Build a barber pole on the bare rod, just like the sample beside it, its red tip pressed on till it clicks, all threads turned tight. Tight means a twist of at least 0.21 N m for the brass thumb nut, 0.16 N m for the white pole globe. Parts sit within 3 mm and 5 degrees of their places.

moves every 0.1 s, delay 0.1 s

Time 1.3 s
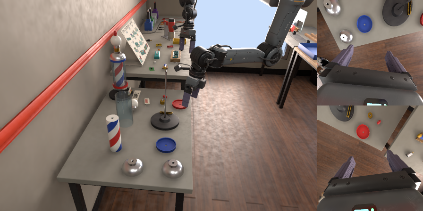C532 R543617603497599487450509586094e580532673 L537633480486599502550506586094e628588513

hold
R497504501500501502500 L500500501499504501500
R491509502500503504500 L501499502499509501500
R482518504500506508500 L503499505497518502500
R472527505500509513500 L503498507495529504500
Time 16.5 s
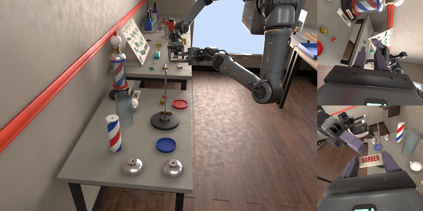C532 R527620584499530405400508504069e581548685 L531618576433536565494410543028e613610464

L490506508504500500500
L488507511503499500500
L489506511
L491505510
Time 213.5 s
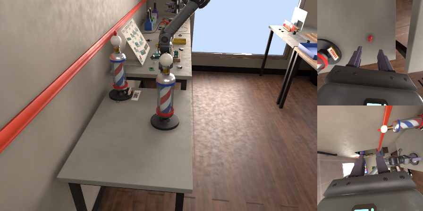C532 R512567687434500425500600500034e579548809 L511664599500600500550500587046e554535581

hold
hold
R500502500 L500502499
R500508500e500508500 L500508500e499507500
R500516500e500517500 L500516500e500516499
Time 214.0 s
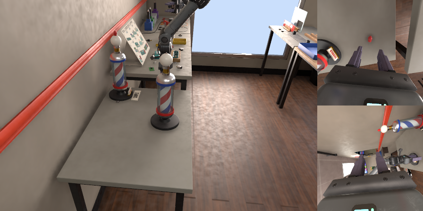C532 R512568687434500425500600500034e579549809 L511665599500600500550500587046e554537581

R500523500e500522500 L500522500e500522500
R500526500e501522499 L501526499e499524503
R500523500e501521499 L500523500e499522502
R500520500e500520500 L500521501e500520501
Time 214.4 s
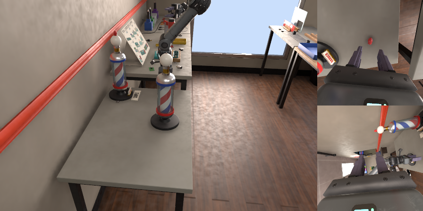C532 R512579687434500425500600500034e580559809 L511675599500600500550500587046e553547582

R500519500e500520500 L499519500e500519499
R500519500e500520500 L500519500e501520499
R500516500e499519501 L500516500e501517497
R500509500e499513502 L500509500e501511495
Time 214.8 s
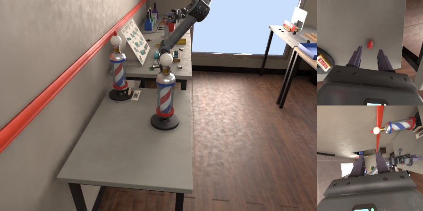C532 R512587687434500425500600500034e580567809 L511684599500600500550500587046e554556582

hold
hold
hold
hold
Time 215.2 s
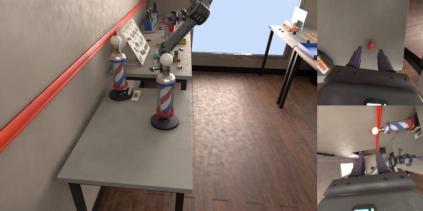C532 R512588687434500425500600500034e579569809 L511685599500600500550500587046e554556581

L501501500
L500502500
L500503500
L500506500
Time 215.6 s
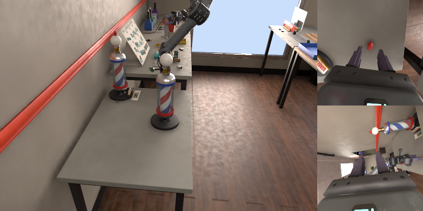C532 R512589687434500425500600500034e579569809 L511685599500600500550500587046e554557581

L501508500
L501508500
L500507500
L500506500
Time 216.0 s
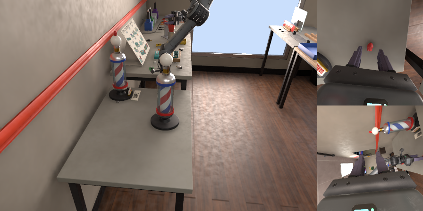C532 R512589687434500425500600500034e579569809 L511689599500600500550500587046e553559584

L500504500
hold
hold
hold
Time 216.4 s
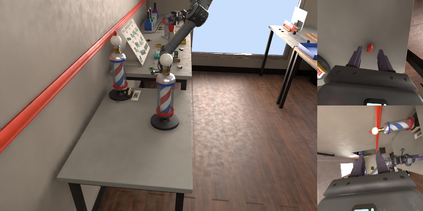C532 R512589687434500425500600500034e579569809 L511690599500600500550500587046e553560585

L499506500499500500500
L498511501
L499516502
L500518500
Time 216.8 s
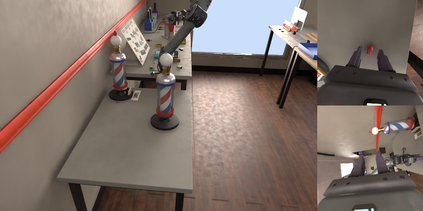C532 R512589687434500425500600500034e579569809 L510694599500600500550500587046e552563589

L501515500
L499509500
hold
L500500500
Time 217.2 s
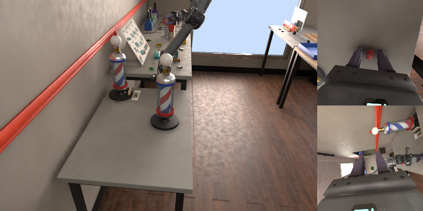C532 R512589687434500425500600500034e579569809 L510699599500600500550500587046e550566595

hold
L500500500500500500460
L500500500500501500460
L500500500500501500460
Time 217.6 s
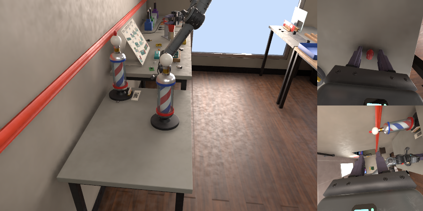C532 R512589687434500425500600500034e579569809 L510699599500600499550500586046e551566594

hold
L500500500500500500465
hold
hold
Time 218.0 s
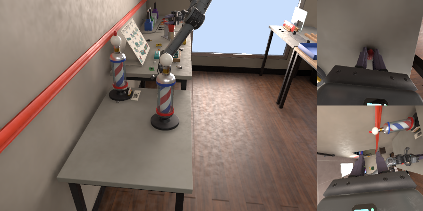C532 R512589687434500425500600500034e579569809 L511699599500600499550500586020e551566594

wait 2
Le506503500
hold
Le508505500
L499500500
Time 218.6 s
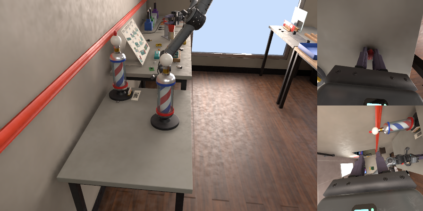C532 R512589687434500425500600500034e579569809 L511699599500600499551500586020e553567594

L501499500e508504499
L500494500
L499488497499498501500
L496479491498496502500
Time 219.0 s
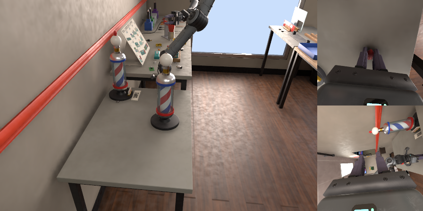C532 R512589687434500425500600500034e579569809 L511697599500600499550501587020e556567591

L494470485496494504500
L493464477493490506500
L492460473491487508500
L492457472490485510500
